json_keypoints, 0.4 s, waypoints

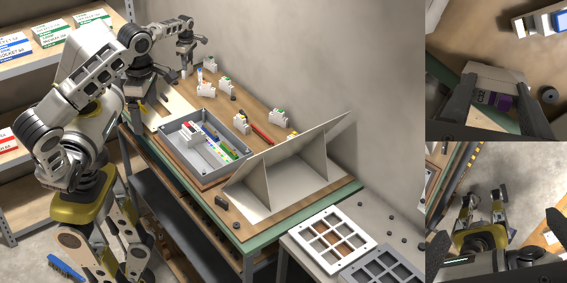R 297 -167 533, 0 0 -100, 0 -100 0, 110. L 152 786 71, -1 0 -100, -26 -97 0, 44. Base. Camera 664 -1083 1281, -16 74 -66, 98 19 -3
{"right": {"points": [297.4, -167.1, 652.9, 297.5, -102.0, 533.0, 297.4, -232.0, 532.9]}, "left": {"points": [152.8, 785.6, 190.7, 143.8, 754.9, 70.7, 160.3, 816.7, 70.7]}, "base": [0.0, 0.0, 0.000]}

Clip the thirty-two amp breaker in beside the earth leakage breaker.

{"right": {"points": [297.4, -167.1, 652.9, 297.5, -101.9, 533.0, 297.5, -231.9, 532.8]}, "left": {"points": [152.9, 785.3, 212.7, 145.2, 759.3, 92.7, 159.1, 811.5, 92.7]}}
